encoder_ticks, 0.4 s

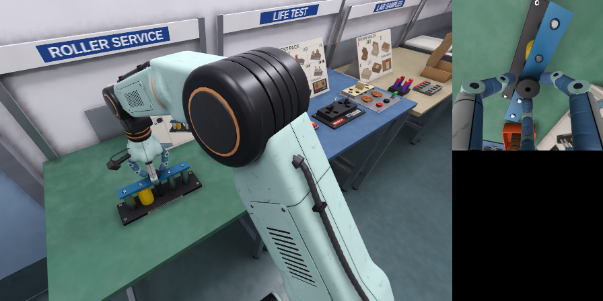R joints -13 23 83 -2 64 22, 513 114 119, 0 0 -100, 99 -16 0, 44, tips 0 -30 147, 26 15 147, -26 15 147. Torso joints 201. Base. Camera 45 164 605, 61 -41 -68, -56 -83 0
1905,2309,2991,2022,2779,2303,44,0,-30,147,26,15,147,-26,15,147,201,0,0,2048

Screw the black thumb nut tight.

1904,2309,2992,2020,2779,1722,45,0,-30,147,27,15,147,-27,15,147,201,0,0,2048
